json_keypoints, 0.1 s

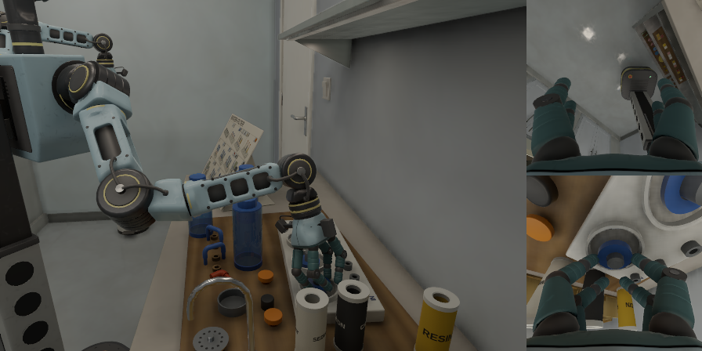R 174 -727 72, -5 -35 -93, 98 -21 2, 41, tips 18 -28 131, 19 30 131, -19 15 129, -19 -15 129. L 448 319 325, 0 0 -100, 0 -100 0, 112, tips 19 66 131, 19 -66 131, -19 -66 131, -19 66 131. Base. Camera -353 -933 470, 79 52 -32, 55 -83 0
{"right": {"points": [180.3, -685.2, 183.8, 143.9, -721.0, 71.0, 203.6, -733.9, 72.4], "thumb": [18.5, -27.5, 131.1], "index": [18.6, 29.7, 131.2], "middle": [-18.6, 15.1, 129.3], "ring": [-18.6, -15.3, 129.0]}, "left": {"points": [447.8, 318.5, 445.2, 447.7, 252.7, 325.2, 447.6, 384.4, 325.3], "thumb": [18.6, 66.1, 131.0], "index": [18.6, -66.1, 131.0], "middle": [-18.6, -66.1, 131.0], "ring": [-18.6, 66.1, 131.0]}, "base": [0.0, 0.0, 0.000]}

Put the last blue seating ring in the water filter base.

{"right": {"points": [179.9, -685.1, 182.6, 151.0, -722.5, 70.0, 195.9, -732.2, 71.1], "thumb": [18.5, -22.5, 130.1], "index": [20.6, 21.7, 129.2], "middle": [-18.6, 15.5, 129.5], "ring": [-18.6, -15.9, 129.3]}, "left": {"points": [447.6, 318.5, 445.3, 447.4, 252.7, 325.3, 447.3, 384.4, 325.4]}}
